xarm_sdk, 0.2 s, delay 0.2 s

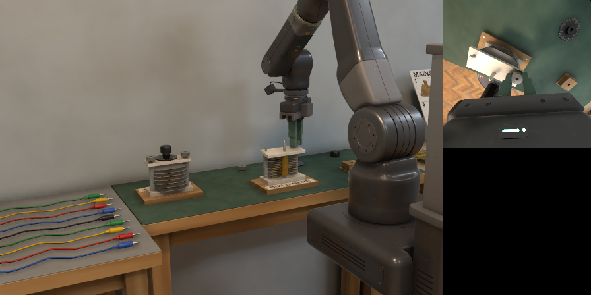R 485 -37 120, 0 0 -100, 54 -84 0, 22. Base. Camera -826 749 494, 89 -38 -25, -40 -92 -3
arm.set_servo_cartesian([484.9, -37.4, 120.1, 179.9, 0.1, 32.5])
arm.set_gripper_position(172)
base.move(0.0, 0.0, 0.0)

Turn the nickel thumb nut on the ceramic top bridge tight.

arm.set_servo_cartesian([486.4, -37.1, 120.7, 179.8, 0.2, -19.7])
arm.set_gripper_position(111)
base.move(0.1, 0.0, 0.0)
